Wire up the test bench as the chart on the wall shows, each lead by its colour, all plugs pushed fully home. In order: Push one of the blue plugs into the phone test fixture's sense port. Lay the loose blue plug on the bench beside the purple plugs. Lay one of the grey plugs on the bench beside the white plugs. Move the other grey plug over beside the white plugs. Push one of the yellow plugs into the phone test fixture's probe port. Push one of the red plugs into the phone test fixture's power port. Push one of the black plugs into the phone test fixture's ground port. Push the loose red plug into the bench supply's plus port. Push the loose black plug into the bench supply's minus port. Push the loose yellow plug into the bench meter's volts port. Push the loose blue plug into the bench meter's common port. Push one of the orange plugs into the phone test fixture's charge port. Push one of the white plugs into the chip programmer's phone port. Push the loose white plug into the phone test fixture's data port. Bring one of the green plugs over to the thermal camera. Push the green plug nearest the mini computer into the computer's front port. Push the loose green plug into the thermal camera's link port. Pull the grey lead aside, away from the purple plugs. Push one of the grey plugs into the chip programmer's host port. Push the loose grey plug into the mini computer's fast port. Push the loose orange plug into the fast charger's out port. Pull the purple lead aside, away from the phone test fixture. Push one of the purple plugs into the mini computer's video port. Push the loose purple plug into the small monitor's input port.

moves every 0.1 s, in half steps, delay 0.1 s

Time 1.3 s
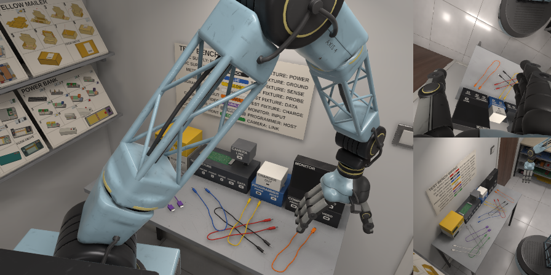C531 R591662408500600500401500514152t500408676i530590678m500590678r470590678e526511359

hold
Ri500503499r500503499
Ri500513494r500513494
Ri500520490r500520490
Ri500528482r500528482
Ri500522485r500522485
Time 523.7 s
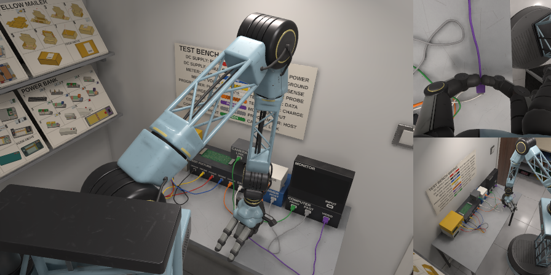C531 R541733456496600496429495430000t500485658i530625656m500507660r470625657e539548445

hold
hold
R522476503500512500500
R546450507502526500500
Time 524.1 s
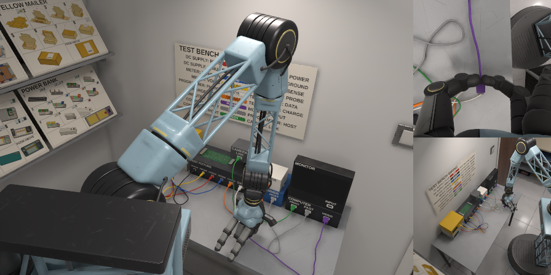C531 R543731456496600496427495431000t500485658i530625657m500507660r470626656e539547443

R574426508502538500500e524446413
R592418508504548500500
R606428513504558500500
R616448509504562500500
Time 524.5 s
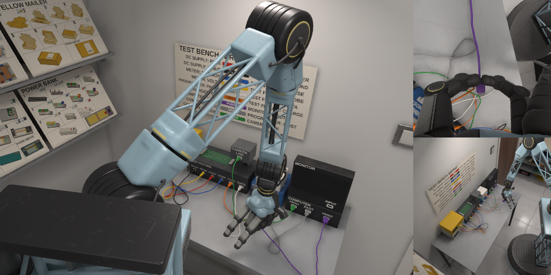C531 R557718458496600499411497454000t500485658i530625657m500507660r470626655e544537426

R620474505506564500500
R622488505506566498500
R624498505506566498500
R626500509506562496500
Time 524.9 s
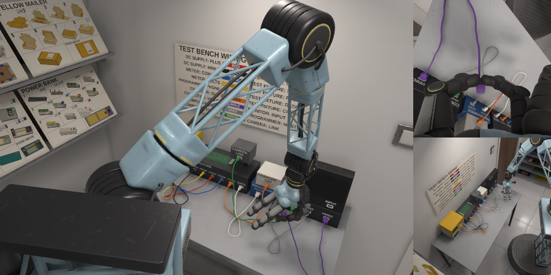C531 R585712460498600504400497504000t500485658i530625657m500507660r470626655e551540417

R630508515508554494500
R625514523510546492500e534546503
R607524531510532492500e532552511
R581530536508520494500
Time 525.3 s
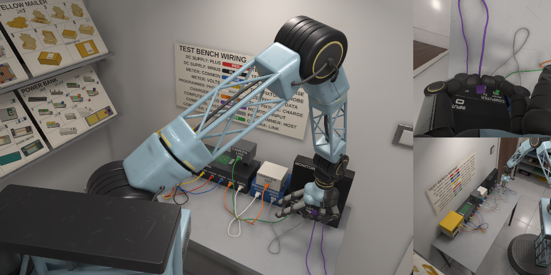C531 R608714464502600509406499535000t500485658i530625657m500507660r470626655e558549417

R547530531
R523524525502502496500
R508516514
R502506508
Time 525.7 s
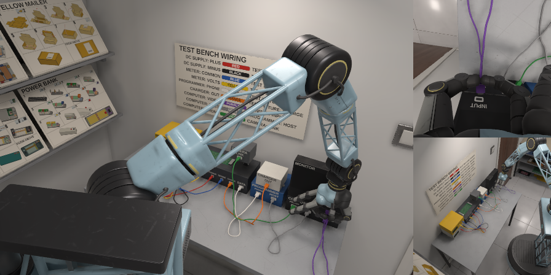C531 R617720470505599512409499541000t500485658i530625657m500507660r470626655e561557420

hold
hold
hold
hold
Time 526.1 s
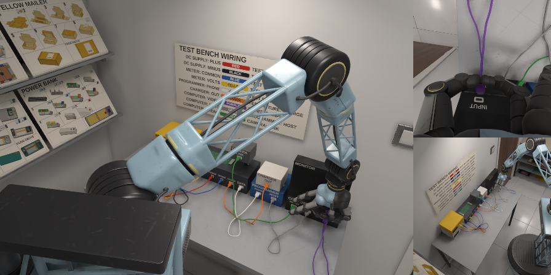C531 R617721470505599512409500541000t500485658i530625657m500507660r470626655e561557420

hold
R504498508i500502498
R510498516
R513498520
R512498518
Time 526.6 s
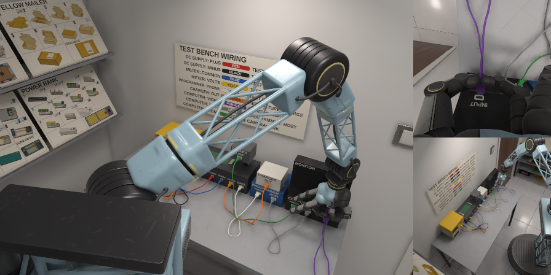C531 R620720473505599512409500541000t500485658i530625657m500507660r470626655e561558421

R510500514
R504502510
R502504506
R502502506
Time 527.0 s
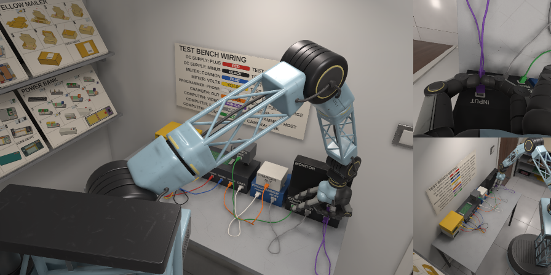C531 R620721475505599512409500541000t500485658i530625657m500507660r470626655e562559423

R502500506
R502498506
R500496506502500500500
R498494508504500500500
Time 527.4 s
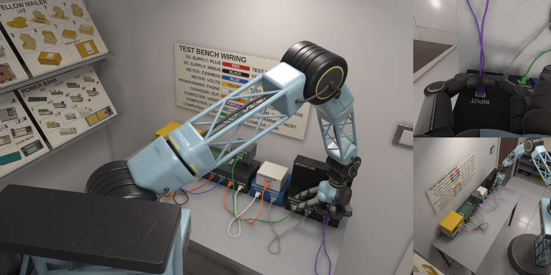C531 R621721475505599512409500541000t500485658i530625657m500507660r470626655e562560423

R496494508506500500500
R496494508
R498494510506500502500
R500496512506500502500
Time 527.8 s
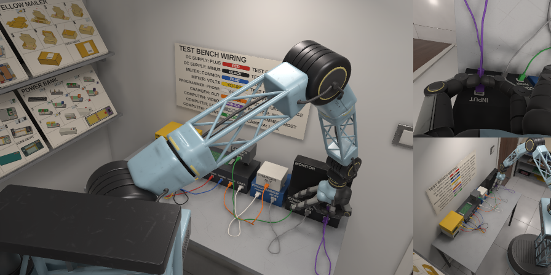C531 R620720476504599516409497541000t500484658i530625657m500506659r470626655e563559420

hold
hold
hold
R502498508
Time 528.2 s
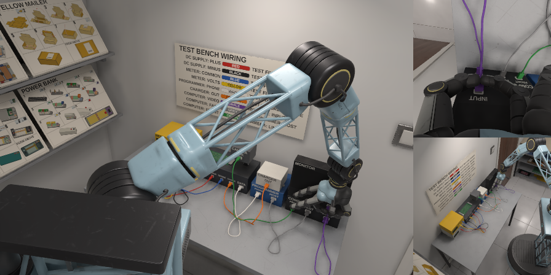C531 R620720476504598517409497541000t500484658i530625657m500506659r470626655e564559418

hold
hold
R502498512
R504500514
R504500516
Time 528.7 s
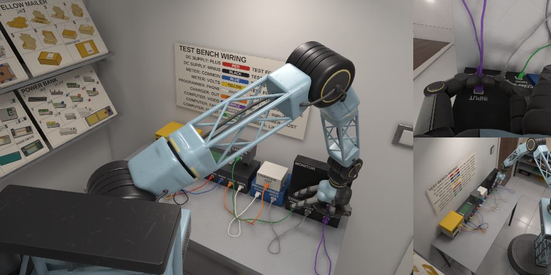C531 R620720476504598517409497541000t500484658i530625657m500506659r470626655e564559418

R504498518
R505496520
R505496520t500502499
R505496520
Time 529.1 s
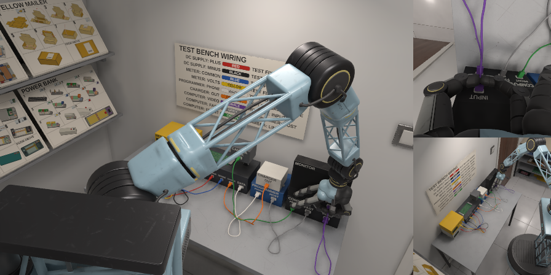C531 R620719478504598517409496542000t500484658i530625657m500506659r470626655e564560419

hold
hold
hold
R500500506t500501500
R498500500
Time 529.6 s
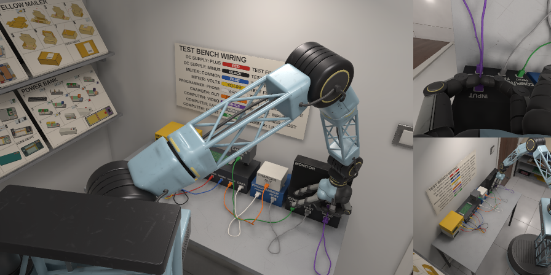C531 R620719478504598517409497542000t500484658i530625657m500506659r470626655e564559419

R498500498
hold
R500500500500498500500
hold
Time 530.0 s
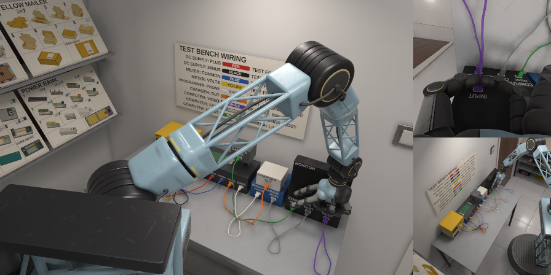C531 R620719477504598517409497541000t500483658i530625657m500505659r470626655e564559418

hold
hold
hold
Ri500500499m500510501r500499501
Rt500498500m500515501
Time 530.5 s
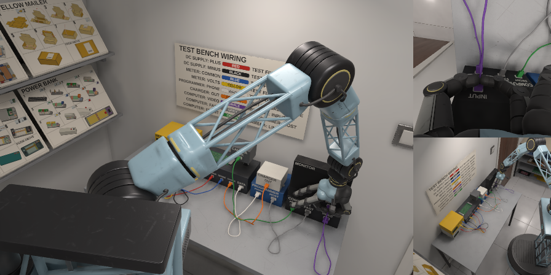C531 R620719477504598517409497541000t500484658i530624657m500506659r470626656e564559418

R498500500t500493500i500501499m500519501
R498500500t500490500i500505496m500511501
Rt500490500i500505496m500504500
Rt500496500i500502498
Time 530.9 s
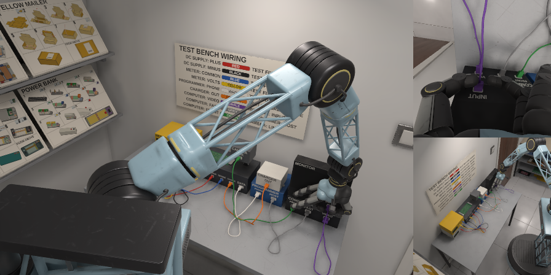C531 R620719477504598517409497540024t500476658i530625657m500523660r470625656e564559418

Rt500501500m500499500
Rt500502500i500500499
hold
R500500498i500504496
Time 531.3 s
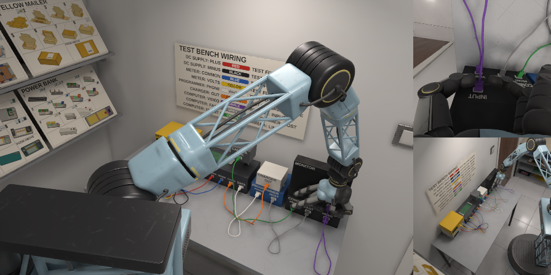C531 R620719477504598517409497540023t500476658i530621660m500522660r470625656e564559418

R498500498
R498500498i500505496
R498496496i500505496
R498490496
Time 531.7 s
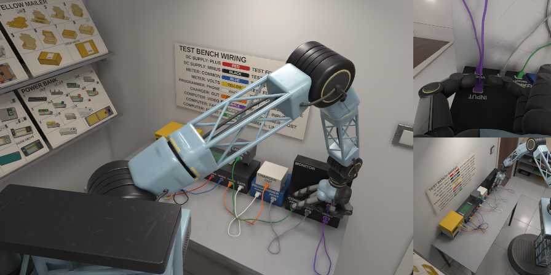C531 R620719477504598517409497540022t500476658i530624658m500522660r470625656e564559418

R494474490i500501499
R488452484
R481428469498500502500
R473408455494500504500
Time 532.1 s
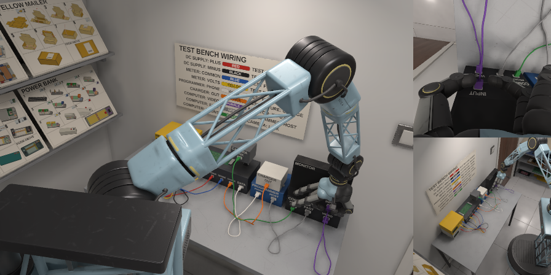C531 R618710473504598517409497541022t500476658i530624658m500522660r470625656e560551414

R464402441492500504500e447412475
R460404431488500506500
R456408425486500508500
R456410423484500510500
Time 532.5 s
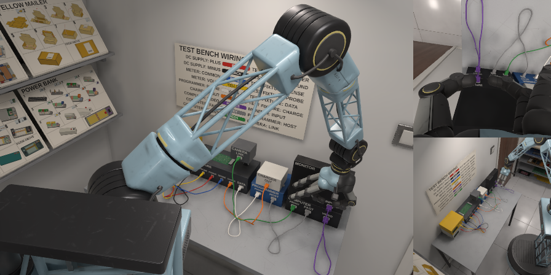C531 R611693462502599511409497540022t500476658i530624658m500522660r470625656e549533408

R460418431486500508500
R466430443488500508500
R477454461490500506500
R491480480
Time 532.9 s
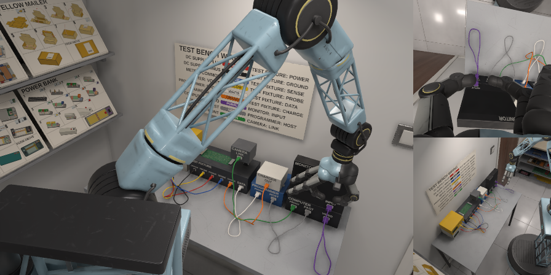C531 R603677448498600503409497540022t500476658i530624658m500522660r470625656e539521403

R498496496
hold
hold
hold
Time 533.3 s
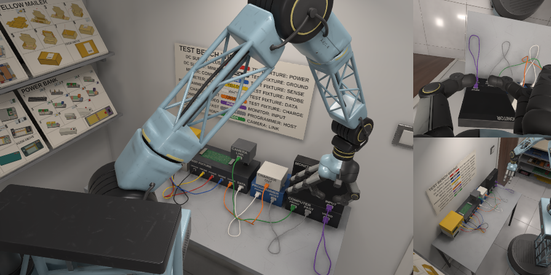C531 R603676447497600501409497541022t500476658i530624658m500522660r470625656e539521403

hold
hold
hold
hold
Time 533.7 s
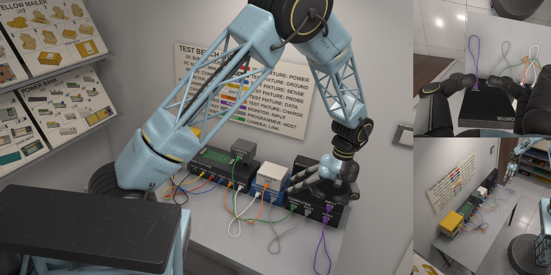C531 R603676447497600501409497541022t500476658i530624658m500522660r470625656e539521403

hold
hold
hold
hold
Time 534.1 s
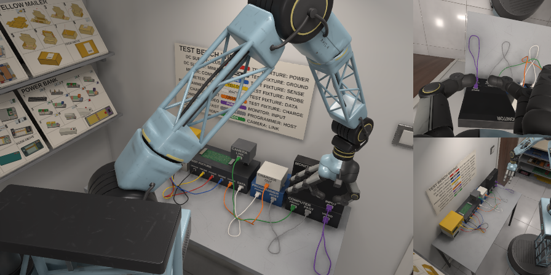C531 R603676447497600501409497541022t500476658i530624658m500522660r470625656e539521403

done
